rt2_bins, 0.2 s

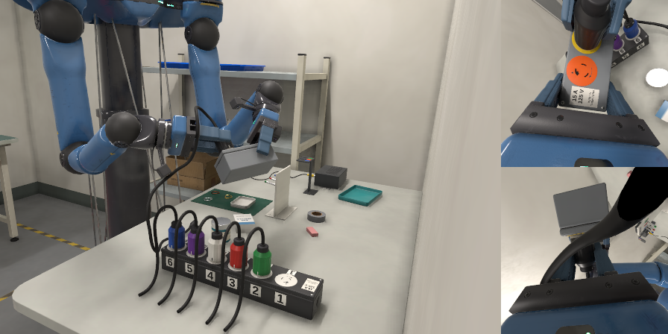R 508 32 296, 36 92 -14, -69 16 -71, 37. L 549 103 255, 53 -57 -63, -70 13 -70, 74. Base. Camera 1217 -420 471, -77 58 -27, 60 80 4

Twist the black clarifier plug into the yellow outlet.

0 129 127 126 123 129 126 183 128 128 128 128 128 128 81 128 128 128
